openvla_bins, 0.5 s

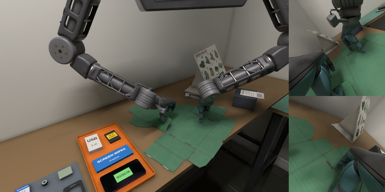R 300 104 850, 4 89 45, 38 -43 82, 48, tips 12 3 126, 15 89 128, 6 44 65, -10 42 57. L 125 97 810, 23 75 62, -63 60 -50, 29, tips 17 -16 107, 16 -77 107, 6 -44 74, -10 -40 66. Base. Camera 513, -4 -89 -46

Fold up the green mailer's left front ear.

128 128 128 128 128 128 88 128 133 128 128 123 128 128 129 128 128 128 128 128 116 79 128 128 128 76 127 127 128 128 128 128 128 128 128 128 128 128 128 128 128
